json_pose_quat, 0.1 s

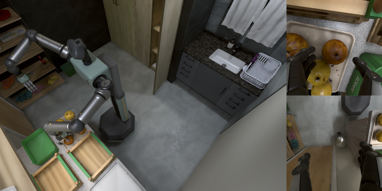R 505 -454 1212, 0 0 -100, 0 100 0, 126, tips 0 -75 145, 23 74 147, 0 74 147, -23 74 147. L 562 125 996, -2 0 -100, 100 10 -2, 100, tips 0 60 145, 23 -58 146, 0 -58 147, -23 -58 147. Base. Camera 367 916 2427, -38 -37 -85, -70 71 0
{"right": {"position": [0.505, -0.454, 1.212], "rotation": [0.001, 0.000, -1.000, -0.001], "gripper": 0.126, "thumb": [0.000, -0.075, 0.145], "index": [0.023, 0.074, 0.147], "middle": [0.000, 0.074, 0.147], "ring": [-0.023, 0.074, 0.147]}, "left": {"position": [0.562, 0.125, 0.996], "rotation": [0.007, -0.672, -0.740, 0.007], "gripper": 0.100, "thumb": [0.000, 0.060, 0.145], "index": [0.023, -0.058, 0.146], "middle": [0.000, -0.058, 0.147], "ring": [-0.023, -0.058, 0.147]}, "base": [0.000, 0.000, 0.000]}

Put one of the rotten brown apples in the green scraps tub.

{"left": {"position": [0.562, 0.125, 0.968], "rotation": [0.008, -0.672, -0.740, 0.011], "gripper": 0.094, "thumb": [0.000, 0.058, 0.145], "index": [0.023, -0.052, 0.146], "middle": [0.000, -0.053, 0.147], "ring": [-0.023, -0.053, 0.147]}}
